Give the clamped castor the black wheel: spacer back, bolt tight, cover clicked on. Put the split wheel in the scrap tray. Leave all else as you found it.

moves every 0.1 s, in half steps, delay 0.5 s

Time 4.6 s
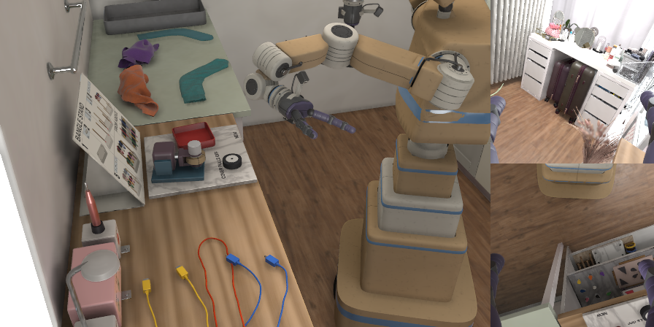C535 R573657622500600500480500402126t500426646i500574647e608585669 L541645495565501424433452443126t500575646i500426647e555632566

L472460585426522494500e512588496
L516456560442488492500e511588480
L561450526462456497500e507580462
L578456496480452507500e511584446
L555468461492478506500e518596433
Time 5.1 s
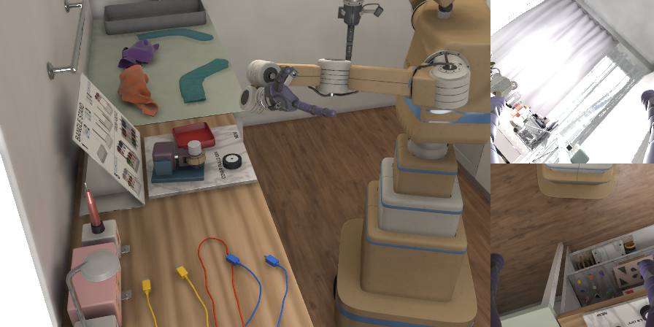C535 R573657622500600500480500402126t500426646i500574647e607585669 L527627509546444431432428514126t500575646i500426647e555655569

L502468442498514488500e528596427
L445456461493538462500e538588431
L400446513480544437500e548584431
L376454583462540419500e554578431
L364482656443532405500e560572430
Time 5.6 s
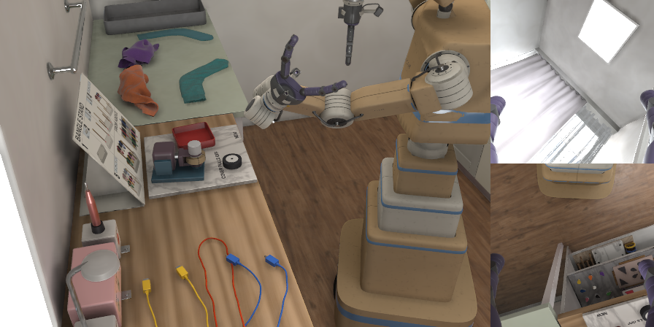C535 R573657622500600500480500402126t500426646i500574647e607585669 L538617514557427462428434520126t500575646i500426647e559678558

L368526718425520402500e558558436
L385574759407508406500e549542445
L416622780392500417500e539528455
L457666777376496433500e527518465
L505704770359496456500e515508470
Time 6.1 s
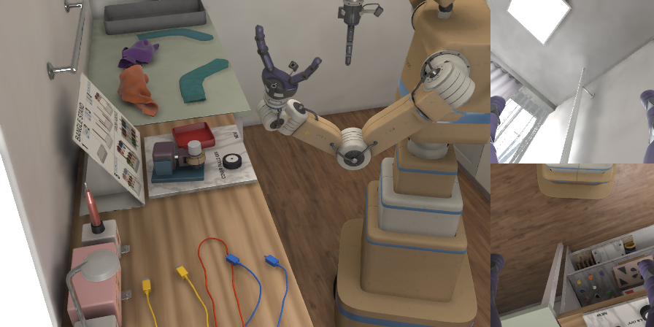C535 R573657622500600500480500402126t500426646i500574647e607585669 L511607526496404473418488556126t500575646i500426647e570698542

L555712757344502494500e489490474
L584660724349514540500e445458481
L579580670378524571500e414428488
L557538620400528585500e402406493
L536528579416528584500e410398494
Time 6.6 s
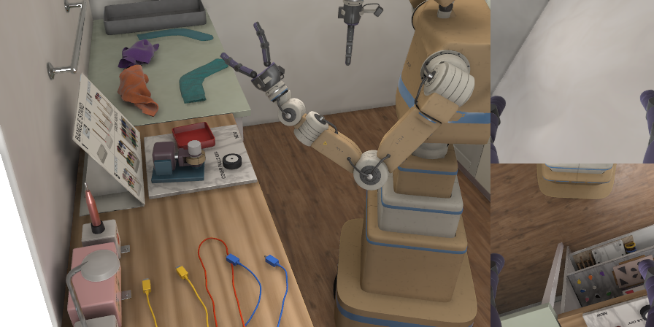C535 R573657622500600500480500402126t500426646i500574647e607585669 L492644598438444555441579515126t500575646i500426647e580706533

L517534550420526586500e420392494
L497540522424524584500e432390494
L476540495426522582500e444390494
L459538471428520576500e456394495
L447532449430516570500e466394493
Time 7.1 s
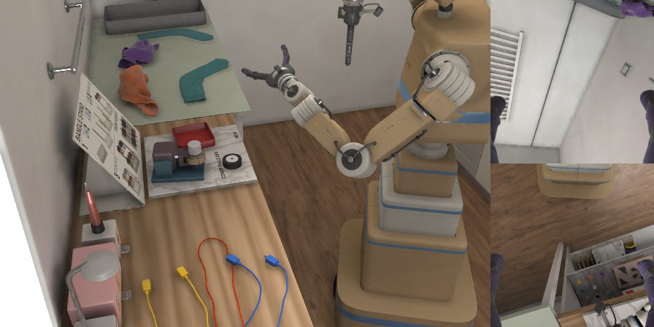C535 R573657622500600500480500402126t500426646i500574647e607585669 L511671641465498594408518466126t500575646i500426647e563690531

L442522440434516564500e476400495
L452510441438520560500e482402500
L485504464441528550500e488410514
L526502493447536539500e493412530
L558506514449544533500e495414542
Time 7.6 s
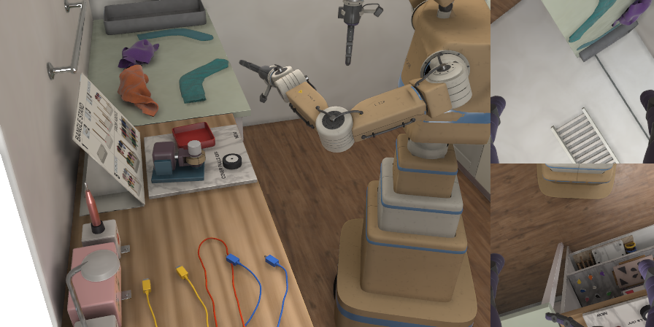C535 R573657622500600500480500402126t500426646i500574647e607585669 L504683639471537588421439499126t500575646i500426647e550664528

L577514518451546527500e503418548
L578524506451544523500e507428552
L566522490451540521500e513428550
L553524477452534517500e515438548
L539524463454528515500e519442541
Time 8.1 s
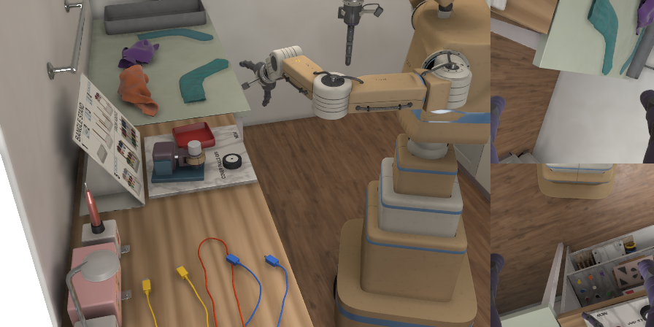C535 R573657622500600500480500402126t500426646i500574647e607584669 L503687631471564572462424552126t500575646i500426647e548640532

L525516453456524515500e521446539
L517510450458520515500e523450535
L511506448462516513500e523456531
L505500448464512513500e523460529
L501498450468510511500e521468525
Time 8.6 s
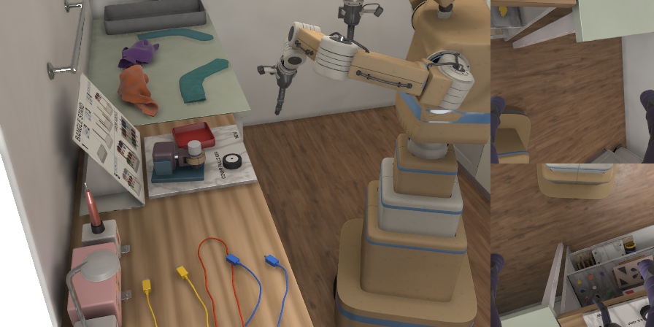C535 R573657622500600500480500402126t500426646i500574647e607585669 L518694627478585547498451587126t500575646i500426647e551622543

L499494454472508509500e519474522
L497492460476506507500e516478518
L497492466482504506500e514482516
L497494472486502504500
L499494480490500504500
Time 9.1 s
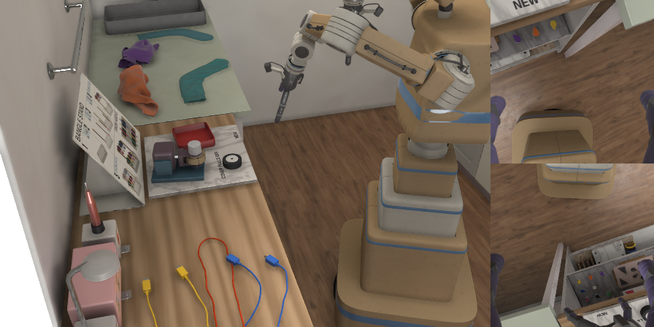C535 R573657622500600500480500402126t500426646i500574647e607585669 L519696612471593521516483597126t500575646i500426647e557611549

L500494490494500502500
hold
L502496500
hold
hold
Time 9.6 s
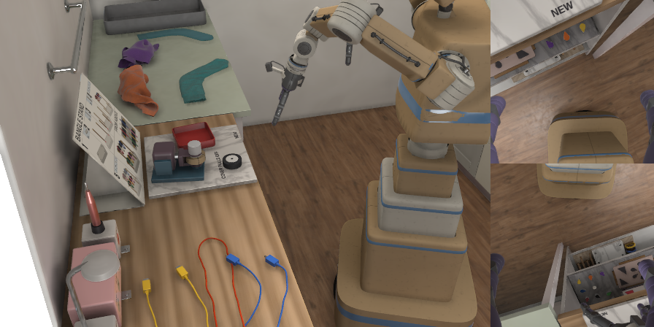C535 R573657622500600500480500402126t500426646i500574647e607585669 L518695603467594508519499598126t500575646i500426647e561606552

hold
hold
hold
L504496500
hold
L504496500
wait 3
Re488508500
Re480514501
R498504498500498502500t500512500i500488500 L502494500498500498500t500488500i500512500
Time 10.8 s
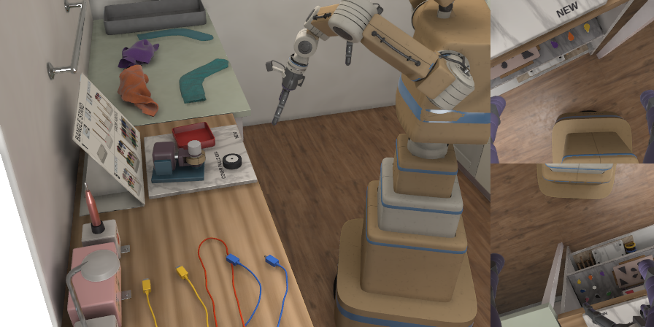C535 R573657622500600500480500402126t500426646i500574647e607585669 L518695603467594507520500598126t500575646i500426647e561605552

R492514494500496508500 L502490500498500492500
R480528489498490516500t500511499i500489499 L500482498496500484500t500489500i500511500
R464544483499484522500t500507499i500490499 L500476496495500474500t500493499i500510499
R453556479497482526500t500506500i500489500 L500472496493500470500t500494500i500511500
R449562477497480530500t500506500i500488500 L500470496493500468500t500495500i500511500
R451562477497480532500t500506500i500488500 L500472498493500472500t500494500i500512500
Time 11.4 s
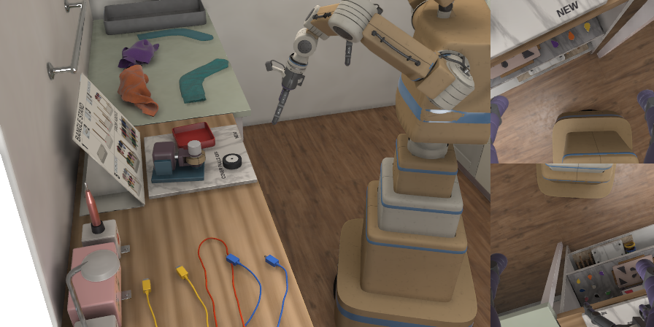C535 R572658622498600500482500402113t500435647i500564647e604587669 L518694603469595506520500598113t500565647i500436647e561605553

R449564475497478532500t500507500i500495500 L502478500495500478500t500493500i500512500
R449564475497478532500t500507500i500495500 L504486500498500488500t500492500i500512500
R449564475497478534500t500508500 L504494500500500494500t500492500i500512500
R449564477497480534500t500500501i500492500 Lt500492500i500505500
R447564477497480532500t500512499i500474496 Lt500492500i500505500
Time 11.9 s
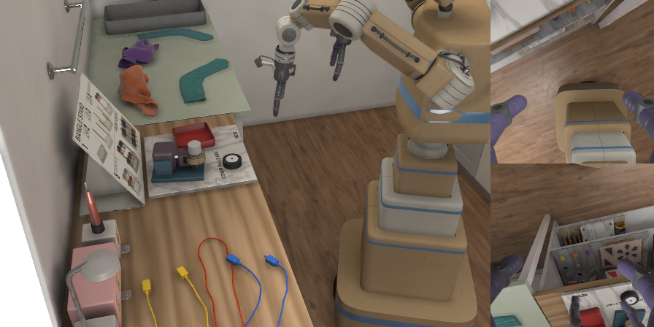C535 R559673616475597497498496400086t500445646i500548647e597593668 L518688602494600501520501598088t500555646i500451647e563607561

R447562477497480532500t500502500i500501500 Lt500492500i500503500
R449562479497480532500t500502499i500507500e460568497 Li500501500
R460552483497482526500t500497500 Lt500492499i500515497
R470540489497486520500i500506500 Lt500496500i500501500
R482520494498492514500 Lt500490498i500514497
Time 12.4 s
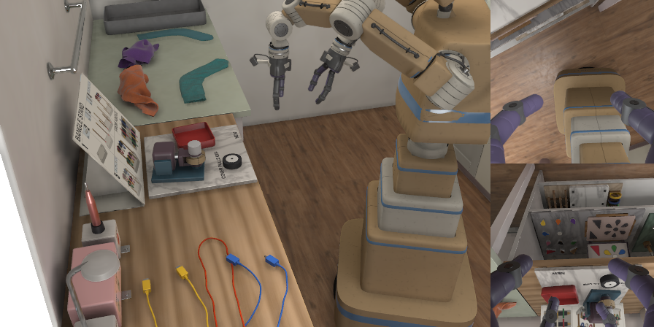C535 R544690610451586488519497402066t500454647i500537646e589603664 L518686602500600500520500598063t500543646i500464647e564609565

Lt500499500i500494501
hold
hold
R502498500
Re492512508
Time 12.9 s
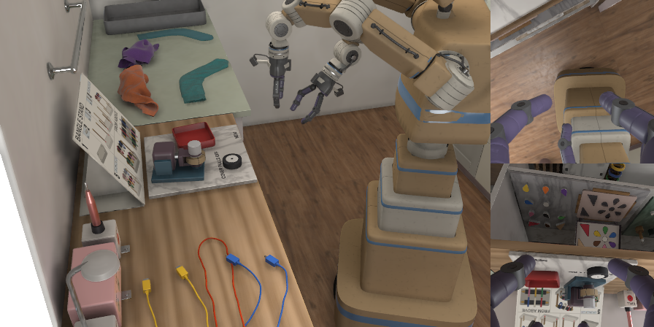C535 R534702606437575478532500405071t500456646i500543646e582616663 L518687602500600500520500598044t500533646i500472646e564609565

Re484528518
Re481540525
Re483542524
L502496500
hold
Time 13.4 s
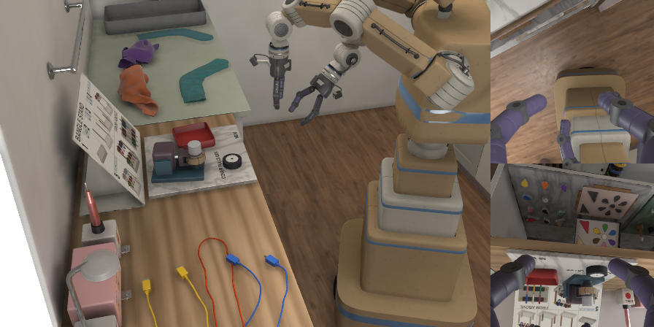C535 R534703605437574478533500405071t500456646i500543646e582617663 L518686602500600500520500598050t500533646i500467647e564608565

hold
hold
B501501500
B504504500
B510508500
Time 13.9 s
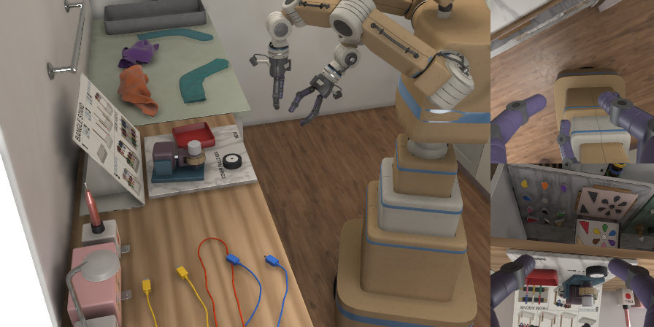C535 R534703605437574478533500405071t500456646i500543646e579623667 L518686602500600500520500598050t500533646i500467647e564609565

B517514501
B524520501
B529525501
B534529502
B538532502
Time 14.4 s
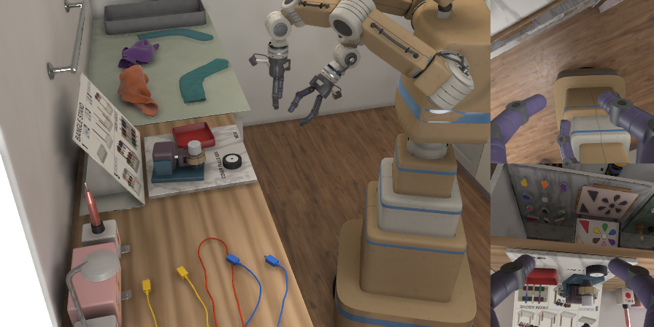C535 R532702604436574478533500405071t500456646i500543646e576623666 L516686601500600500520500598050t500533646i500467647e562609564

B541535502
B543536502
B543536502
B543536502
B542535502
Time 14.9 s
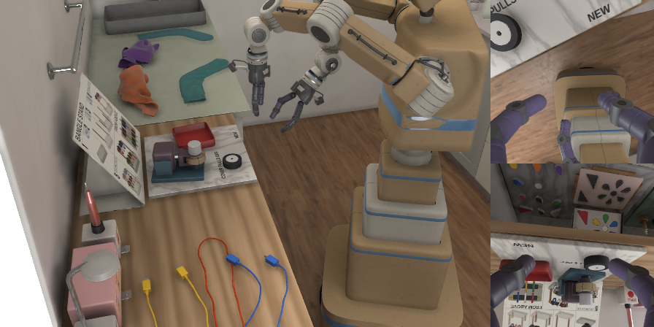C535 R514703594437574478533500406071t500456646i500543646e558623656 L498686590500600500519500598050t500533646i500467647e544609554

B540534502
B536531502
B531526502
B525521501
B520516501
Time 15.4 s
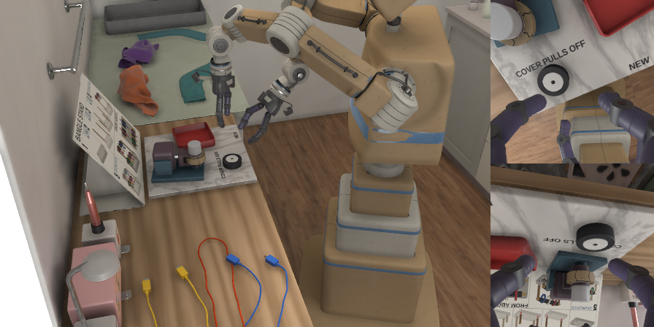C535 R488703579437574477534500406071t500456646i500543646e532623641 L472686575500600500519500598050t500533646i500467647e519608539

B513511500
B506505500
hold
hold
hold
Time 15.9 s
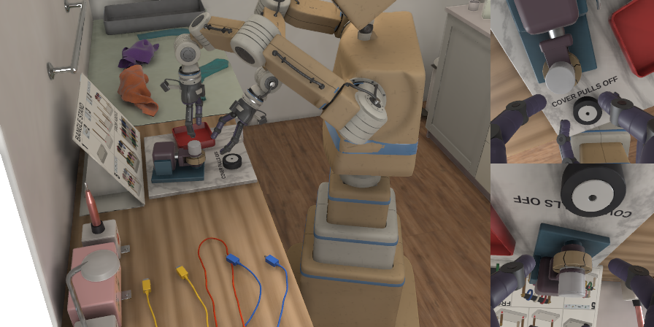C535 R471703568437574477534500406071t500456646i500543646e514623631 L455686564500600500518500598050t500533646i500467647e502608528

hold
hold
hold
hold
R496506496 L506508498
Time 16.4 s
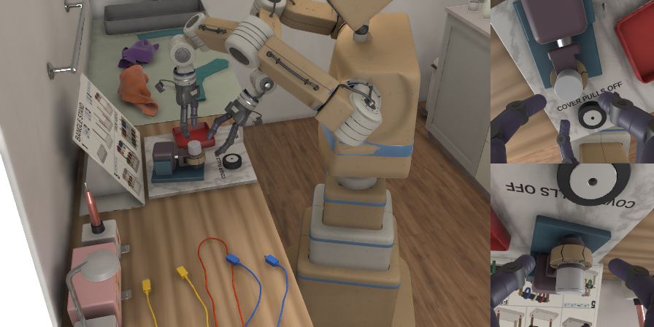C535 R469702567437574477534500406071t500456646i500543646e513623630 L453686564500600500518500598050t500533646i500467647e500608528

R490516492500498500500 L508520496
R482528488 L510532494
R476536485500498500500 L512538494
R478536485500496500500 L510538494
R486528490 L508532496
R494522496 L506528498
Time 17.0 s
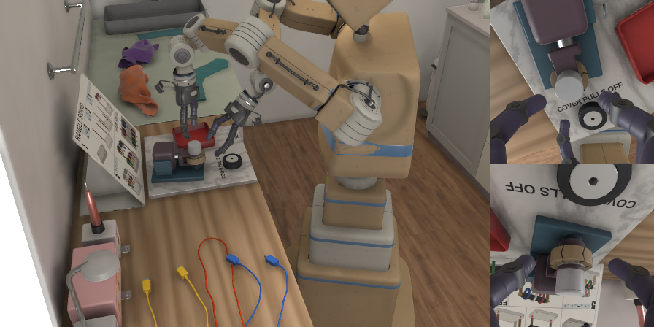C535 R468704567437574477534500406071t500456646i500543646e512625629 L454688563500600500518500598050t500533646i500467647e499609527

R498518500 L504522500
R500516500 L502512502
R502514500
R504508500
hold
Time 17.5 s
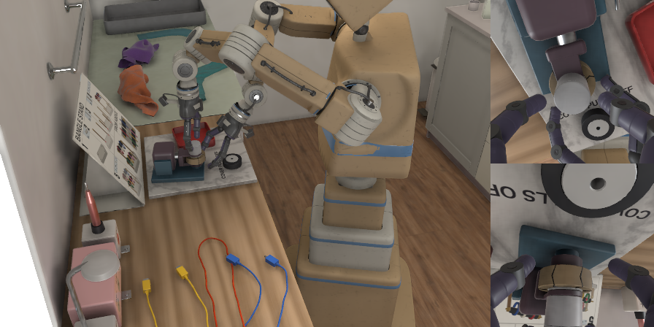C535 R463713563438575476537500407071t500456646i500543646e511632627 L455698562500600500518500598050t500533646i500467647e495613523

hold
Rt500501501 Lt500489500i500512500
hold
Lt500488500i500512500
Lt500497499i500506498
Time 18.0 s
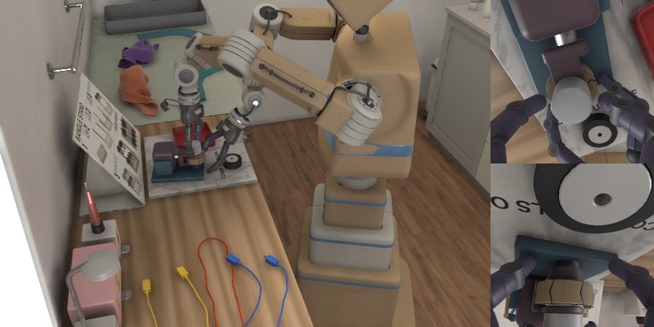C535 R462715563437574476537501407071t500455646i500543646e511634626 L455700562500600500518500598050t500533646i500467647e495614523

Rt500501500 Lt500484494i500525490
Lt500472486i500541477
Lt500466482i500547470
Rt500502501 Lt500467483i500546472
L504494498t500466483i500548471
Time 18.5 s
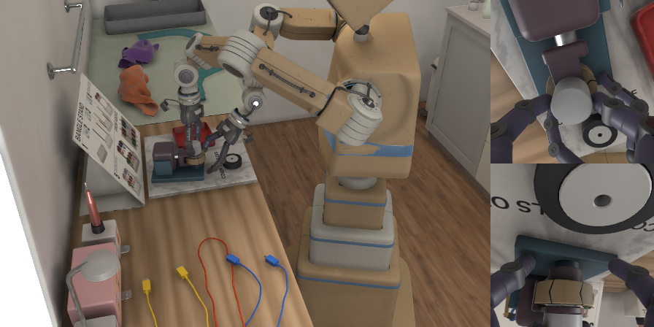C535 R462715563437574477536502407071t500456646i500543646e511634626 L455700562500600500518500598033t500525646i500475647e495614524

L504490498
L502488498
L502484498
L502480500
Rt500501500 L504484500
Rt500501500 L502490500
L502488500
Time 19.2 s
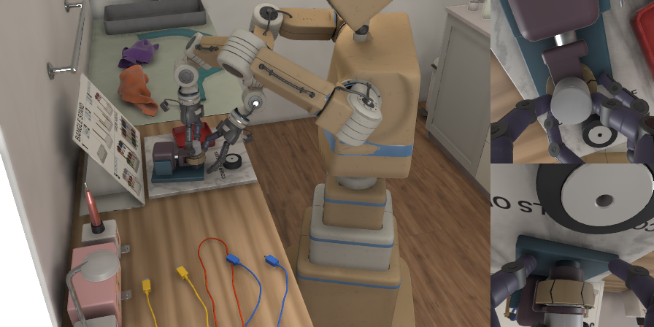C535 R462715563437574477536502407070t500457646i500543646e511634626 L455700562500600500518500598030t500523645i500477646e495614523

L504486500
L504486500
L502488500
hold
hold
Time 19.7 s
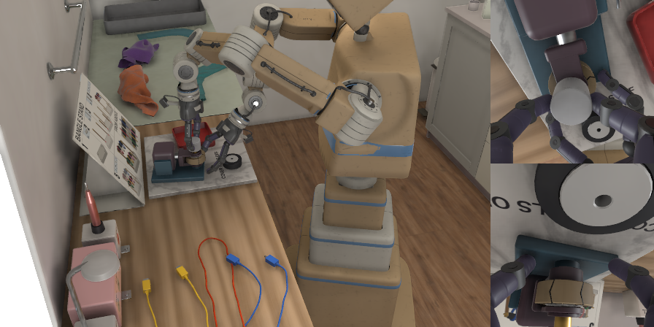C535 R462715563437574477536502407071t500456646i500543646e511634626 L455697562500600500518500598030t500523645i500476646e496612524

hold
L504486498
L504472496500502500500
L508468482500510500500
L511472464500520500500
L515482450500530500500
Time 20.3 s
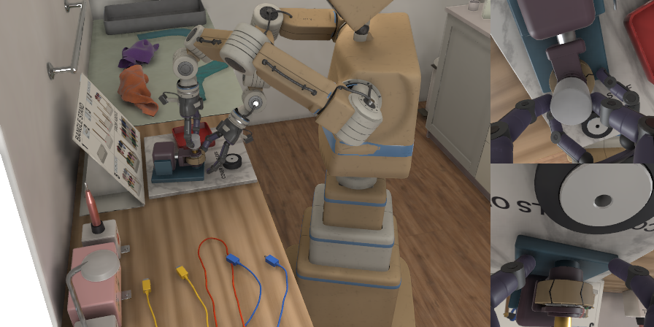C535 R462715563437574477536502407071t500456646i500543646e511634626 L455695562500600500518500598030t500523645i500476646e497611524

L518492441500534500500e496482440
L518498437500536500500e494490436
L518498437500536500500e496492438
L518500439500534498500e498496442
L516502444498536498500e499500446
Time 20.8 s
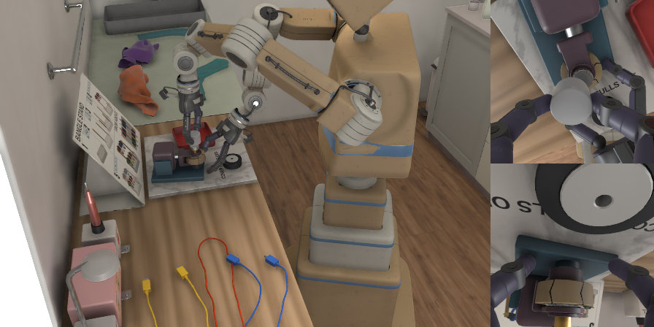C535 R462715563437574477536502407071t500456646i500543646e511634626 L457689555500600500531500595030t500523645i500476646e498605517

Rt500502500 L515508448498536500500
L513514456500534500500
L513528460500526500500
Rt500502501 L513546464498518500500
L509570474e473548475
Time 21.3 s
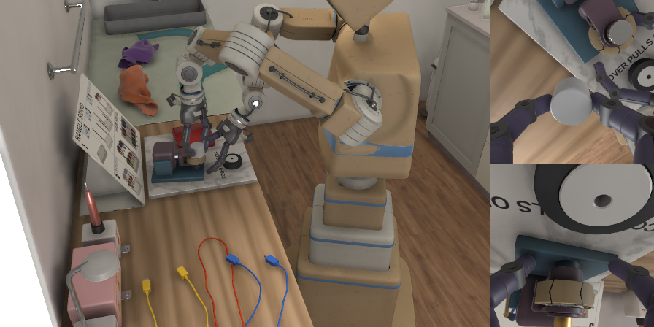C535 R462715563437574477536502407071t500456646i500543646e511634626 L461689539500600500560500580030t500523645i500476646e497603499

L506588486500502500500
L504588496
L504578500
L502558502e480546503
Rt500502500 L502536502e486538496
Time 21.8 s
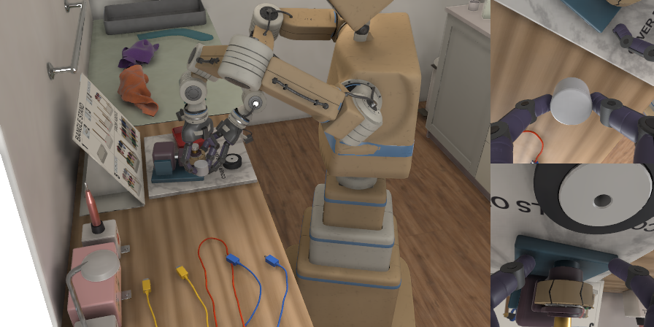C535 R462715563437574477536502407071t500456646i500543646e511634626 L463700529500600500575500566030t500523645i500476646e495607489

L502524502e490530496
Rt500502500 L502516500
L502508500
hold
Rt500503500
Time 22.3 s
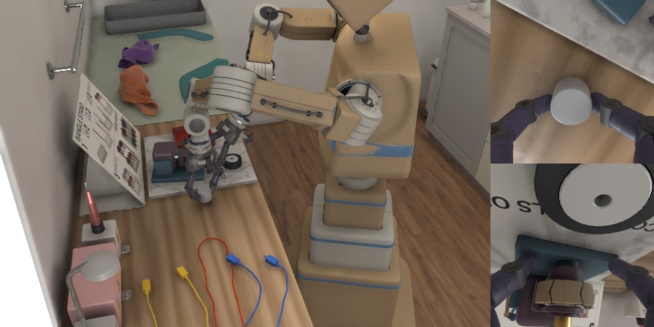C535 R462715563437574477536502407071t500456646i500543646e511634626 L463719528500600500575500566030t500523645i500476646e489620489

hold
Lt500474488i500539481
Lt500491497i500515496
Lt500501500i500499500
Lt500503500i500497500
Lt500504500i500496500
R504506500t500502501 Lt500506501i500495501
Lt500506501
Lt500504501
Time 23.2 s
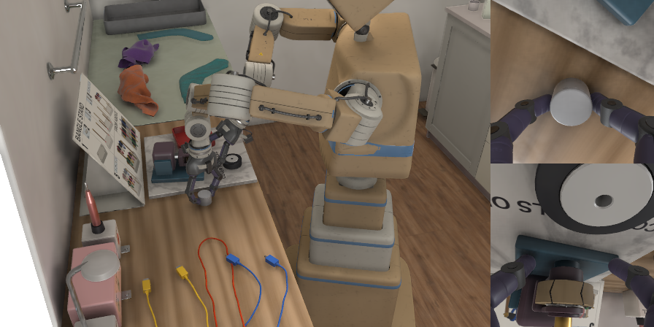C535 R462715563437574477536502407070t500456646i500543646e511634626 L463720528499600500575500566031t500524645i500476646e488622488

L502494502i500499500
L502484502
L502468502500502500500
L502442502500506500500
L502420502500510500500t500495500i500505500
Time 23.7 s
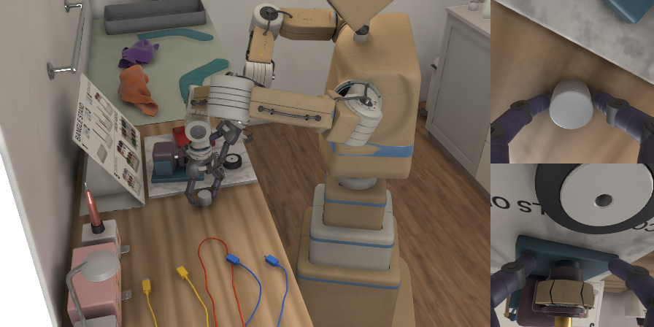C535 R462715563437574477536502407070t500456646i500543646e511634626 L463721528500600500575500566044t500531646i500470647e488623488

Rt500502500 L500404504500518500500
L500400508498526500500t500495500i500505500
L495414528498532500500t500496499i500506499
L489438552500534498500t500488497i500517495
L484464576500534498500t500496499i500506498
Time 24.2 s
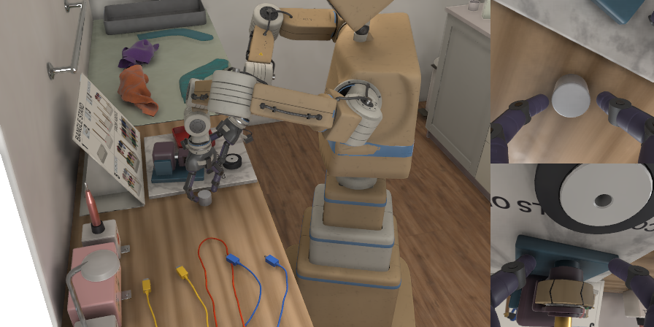C535 R462715563437574477536502407070t500456646i500543646e511634626 L463713528500600500577500564046t500532646i500469647e491616487

L478482593500534500500t500502501i500496501
L477496599500534500500e505502614
L479498599500534500500e519498618
L482504581500530502500e521502597
L488512558500526502500e514510570
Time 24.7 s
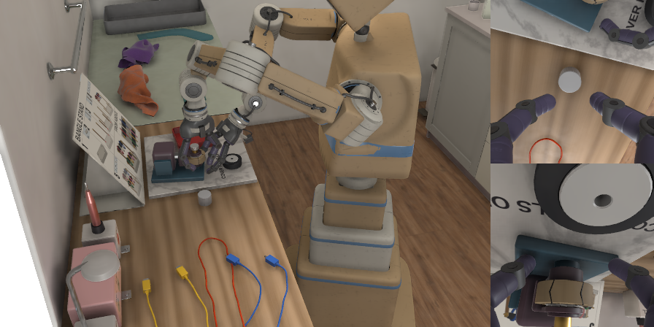C535 R462715563437574477536502407070t500456646i500543646e511634626 L461692536500600500591500542021t500520644i500483644e495606497

L493524532502518502500e501518538
L498532514502512502500e494518516
L500532504502508502500
L502526500500506500500
L502514500
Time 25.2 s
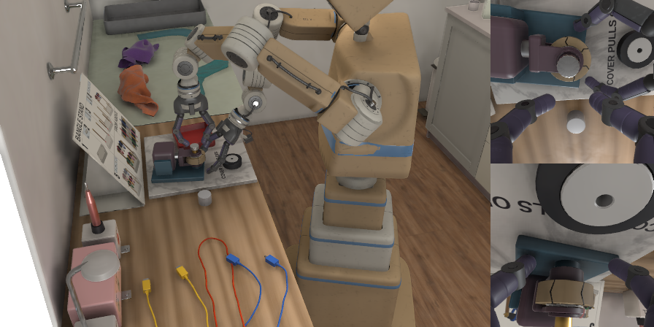C535 R462715563437574477536502407070t500457646i500543646e511634626 L456692559500600499599500514033t500525646i500476646e499606523

L502504500
hold
hold
hold
hold
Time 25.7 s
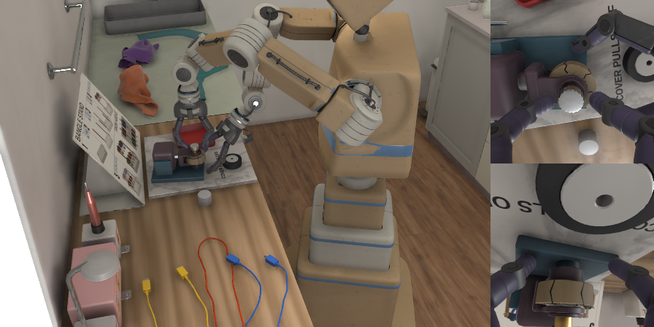C535 R462715563437574477536502407070t500456646i500543646e511634626 L455700562500600499600500505033t500525646i500475646e498610525

Rt500501501
L500498498
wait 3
Rt500501500
L504496502502502502500t500495500i500505500
hold
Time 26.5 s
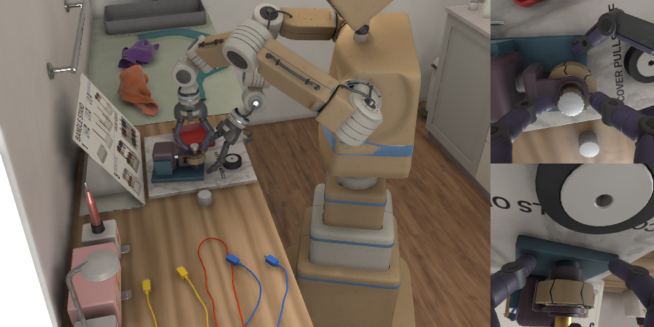C535 R462715563437574477536502407070t500456646i500543646e511634626 L455700562500600500600500505033t500525646i500475646e498610525

Lt500495500
L502498500t500495500i500505500
Li500505500
Lt500494498i500509497
Lt500482491i500527487
Lt500472484i500540475
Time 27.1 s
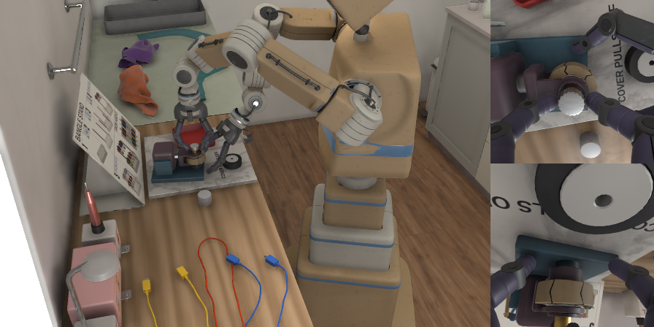C535 R462715563437574477536502407071t500456646i500543646e511634626 L455700562500600500600500504024t500520646i500479646e498609524

L502498500500496500500t500474487i500537479
L502496500500478500500t500474487i500538479
L502496500500454500500t500479491i500531485
L502496500500422500500t500486494i500522491
L502496500500406500500t500488496i500519493
L502496500500432500500t500486495i500521492
Lt500483493i500525489
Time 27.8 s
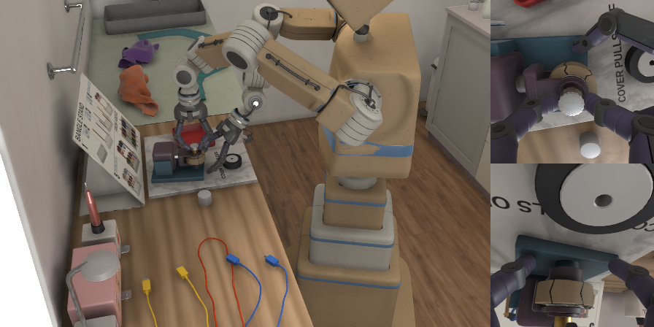C535 R462715563437574477536502407070t500456646i500543646e511634626 L455700562500600500600500506018t500517645i500482646e497610524

Lt500484493i500523490
Lt500488495i500517493
L502498500500492500500i500516494
R504498500 L502498500500454500500t500489496
R506490500 L502496500500412500500
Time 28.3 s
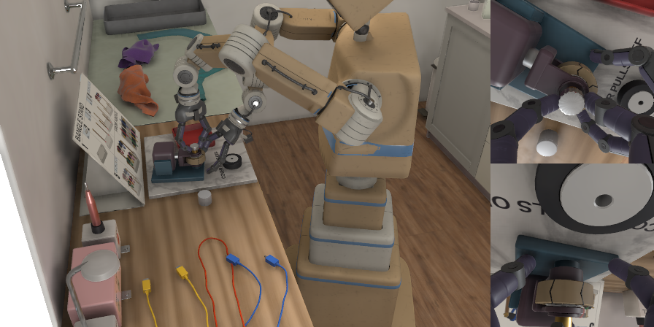C535 R462715563437574477536502407070t500456646i500543646e511634626 L455700562500600500579500561019t500517646i500482646e496612523

R504488500 L502496500500390500500t500487495i500518493
L502498500500386500500t500484494i500521491
R504496500t500499500 L502498500500384500500t500482492i500525489
L502498498500386500500t500480491i500528487
L502498498500384500500t500478490i500531485e494516504
